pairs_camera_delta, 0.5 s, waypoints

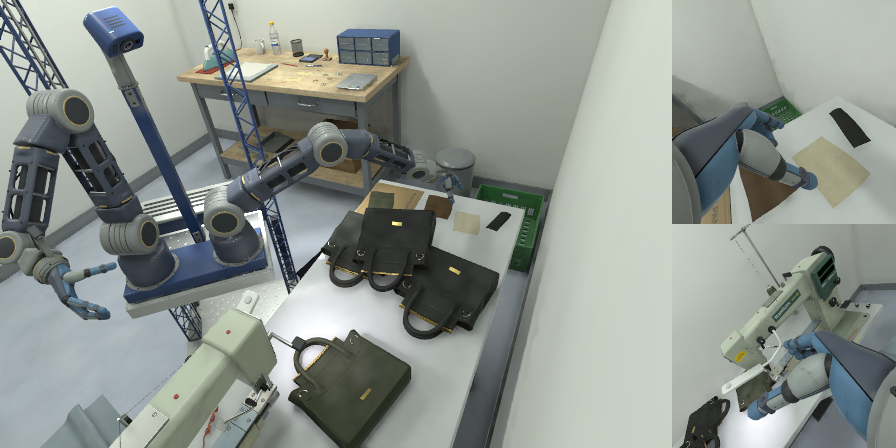R -472 133 781, 98 -2 20, 12 85 -52, 81, tips 13 -10 103, 18 89 104, 3 90 105, -11 90 102. L 423 -107 1335, 53 79 32, -52 60 -61, 53, tips 13 5 104, 13 -84 105, 5 -37 62, -8 -34 55. Camera 1701, -12 -76 -64

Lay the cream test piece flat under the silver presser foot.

R: position x=+0 y=+0 z=+0 rotation rx=+0.0 ry=+0.0 rz=+0.0 | L: position x=+25 y=+59 z=+43 rotation rx=-0.1 ry=+0.0 rz=+0.3 grip=-1 thumb thumb_x=+0 thumb_y=+0 thumb_z=+0 index index_x=+0 index_y=+2 index_z=+0 middle middle_x=+0 middle_y=+0 middle_z=+0 ring ring_x=+0 ring_y=+0 ring_z=+0
